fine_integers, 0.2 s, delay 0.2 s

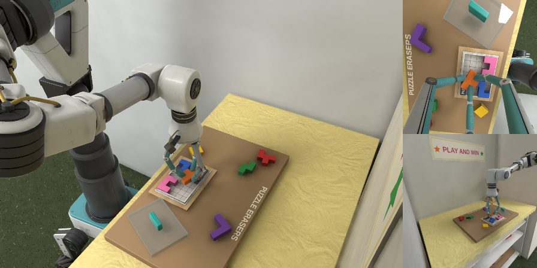R 454 -94 68, 0 0 -100, -87 49 0, 21, tips 0 -18 200, 14 8 200, -13 8 199. Camera 785 -675 800, -33 67 -66, 91 41 -4
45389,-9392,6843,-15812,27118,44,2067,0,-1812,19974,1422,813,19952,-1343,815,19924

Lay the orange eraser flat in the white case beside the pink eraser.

45759,-13336,6410,-20986,23364,-80,574,0,-1155,19805,891,260,19746,-951,416,19738
